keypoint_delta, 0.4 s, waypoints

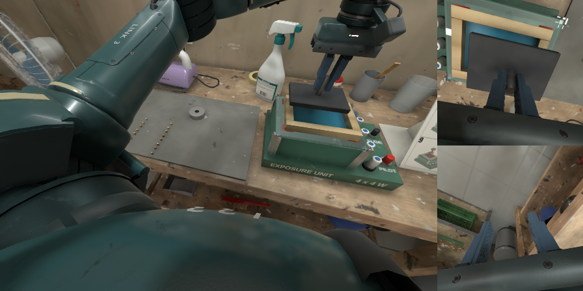R 448 266 -81, 1 100 0, -42 1 91, 50. L 241 217 366, -1 100 0, -97 -1 23, 13. Base. Head 36 50. Camera 430, 0 77 64, 100 0 0

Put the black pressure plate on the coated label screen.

R500500500 L521523489514500497489500503 B500500500 E499500
